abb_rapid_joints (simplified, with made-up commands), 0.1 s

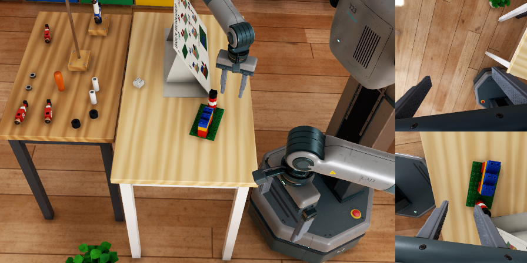R joints 77 47 -95 135 -107 86 42, 420 -199 168, 0 0 -100, 73 -68 0, 54. L joints 106 52 -95 90 100 -98 39, 634 370 403, 0 0 -100, 0 -100 0, 128. Torso joints 761. Base. Camera 1077 724 1365, -31 -53 -79, -89 44 5
T_ROB_R: MoveAbsJ [76.6,47.4,-94.9,134.9,-107.4,86.2,41.5], v10, fine, tool0;
T_ROB_R: g_MoveTo 54.3;
T_ROB_L: MoveAbsJ [106.0,51.6,-94.8,90.5,100.0,-97.6,39.2], v10, fine, tool0;
T_ROB_L: g_MoveTo 128.0;
Set_torso [760.9];
Set_base [0.0,0.0,0.0];

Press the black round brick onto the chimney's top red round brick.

Stop;
